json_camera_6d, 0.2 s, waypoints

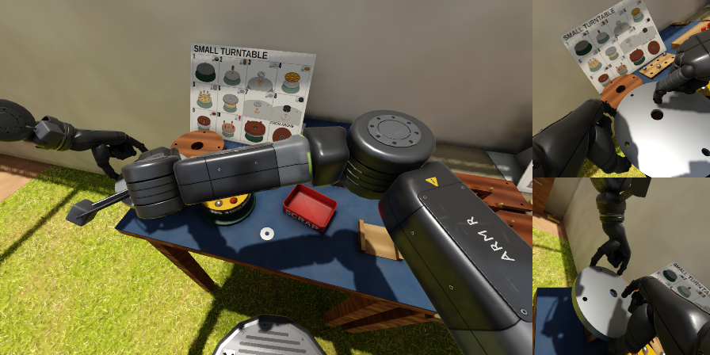R -238 12 465, -14 41 90, -50 -81 29, 52, tips 7 0 123, 15 89 124, 6 44 74, -10 40 66, -21 39 60. L -349 -26 514, 20 71 68, -43 69 -59, 49, tips 5 -8 124, 11 -99 124, 7 -44 65, -10 -42 58, -22 -41 52. Base. Head 6 40. Camera 466, -1 -65 -76
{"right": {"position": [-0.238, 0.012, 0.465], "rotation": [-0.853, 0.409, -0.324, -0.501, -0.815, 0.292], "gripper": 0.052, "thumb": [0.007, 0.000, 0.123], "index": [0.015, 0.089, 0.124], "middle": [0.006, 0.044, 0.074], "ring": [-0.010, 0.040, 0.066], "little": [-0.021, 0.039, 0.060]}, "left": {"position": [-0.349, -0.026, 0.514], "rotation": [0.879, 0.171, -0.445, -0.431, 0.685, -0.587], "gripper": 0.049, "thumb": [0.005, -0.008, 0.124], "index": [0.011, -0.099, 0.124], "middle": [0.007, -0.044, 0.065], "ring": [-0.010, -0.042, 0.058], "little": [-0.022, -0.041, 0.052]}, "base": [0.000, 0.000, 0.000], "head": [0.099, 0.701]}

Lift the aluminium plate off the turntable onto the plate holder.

{"right": {"position": [-0.245, 0.039, 0.505], "rotation": [-0.851, 0.407, -0.333, -0.499, -0.826, 0.264], "gripper": 0.037, "thumb": [0.016, 0.023, 0.122], "index": [0.015, 0.089, 0.124], "middle": [0.006, 0.044, 0.074], "ring": [-0.010, 0.040, 0.066], "little": [-0.021, 0.040, 0.058]}, "left": {"position": [-0.343, 0.011, 0.550], "rotation": [0.871, 0.178, -0.458, -0.444, 0.684, -0.579], "gripper": 0.035, "thumb": [0.016, -0.012, 0.125], "index": [0.015, -0.084, 0.126], "middle": [0.007, -0.043, 0.065], "ring": [-0.010, -0.041, 0.058], "little": [-0.021, -0.040, 0.053]}, "base": [0.000, 0.000, 0.000], "head": [0.100, 0.701]}
